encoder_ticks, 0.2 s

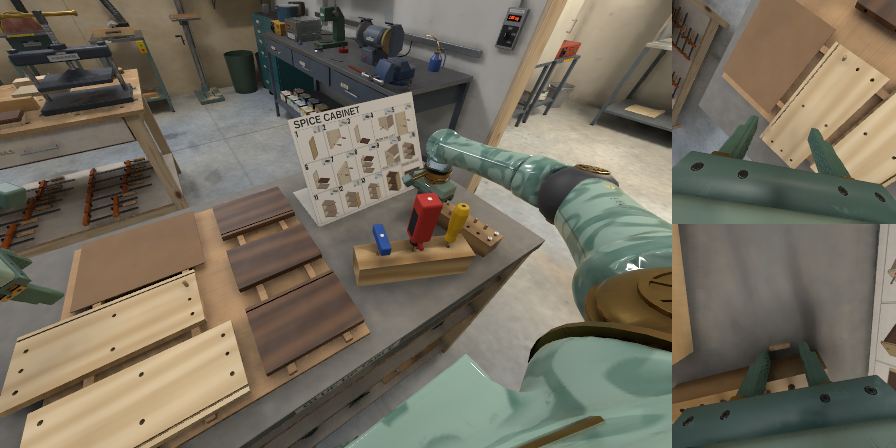R joints 62 61 -64 60 107 -94 -67, 486 -552 888, 0 -1 -100, 100 3 0, 41. L joints 89 50 -80 104 100 -100 18, 549 251 1063, 38 0 -93, -85 -41 -34, 70. Torso joints 364. Base. Head -30 45. Camera 127 -41 1403, 61 -35 -71, -50 -87 0
2755,2744,1319,2726,3261,975,1280,41,3066,2622,1141,3235,3191,912,2258,70,364,0,0,2048,1706,2560

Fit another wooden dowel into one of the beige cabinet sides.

2744,2746,1322,2728,3256,995,1270,42,3066,2622,1141,3235,3191,912,2257,70,364,0,0,2048,1708,2560
